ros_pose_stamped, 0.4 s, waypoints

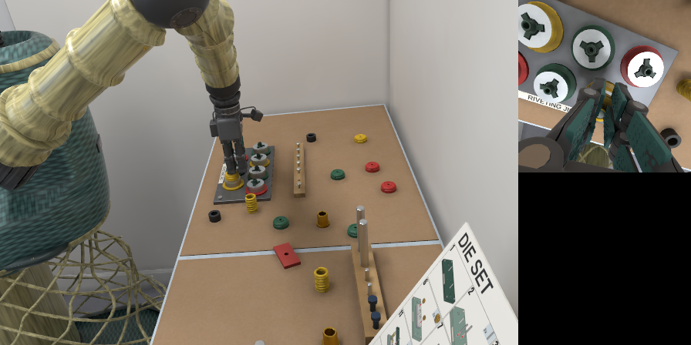R 529 -53 70, 0 0 -100, -19 -98 0, 10. Base. Camera 447 -1187 676, 10 87 -49, 97 -19 -13
pose: {position: {x: 0.5291, y: -0.0526, z: 0.0697}, orientation: {x: -0.995, y: 0.097, z: 0.002, w: 0.001}}
gripper: {position: 0.0104}
base: {forward: 0.0000, left: 0.0000, turn_left: 0.000}

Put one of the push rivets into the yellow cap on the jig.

pose: {position: {x: 0.5293, y: -0.0529, z: 0.0677}, orientation: {x: -0.995, y: 0.097, z: 0.002, w: 0.002}}
gripper: {position: 0.0004}
base: {forward: 0.0001, left: 0.0000, turn_left: 0.000}
